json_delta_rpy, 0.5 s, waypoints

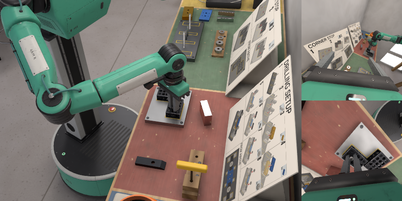R 602 -100 54, 1 0 -100, -96 27 -1, 12. L 467 434 331, 66 -68 -33, -71 -70 2, 110. Base. Camera 1074 -786 886, -46 55 -69, 80 59 -7

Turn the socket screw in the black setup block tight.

{"right": {"position": {"x": 0.4, "y": 0.2, "z": -0.4}, "rotation": {"roll": -0.2, "pitch": -0.3, "yaw": -0.1}, "grip": 0.24}, "left": {"position": {"x": 0.1, "y": 0.1, "z": 0.1}, "rotation": {"roll": 0.1, "pitch": -0.1, "yaw": 0.0}}, "base": {"forward": 0.0, "left": -0.1, "turn_left": 0.0}}
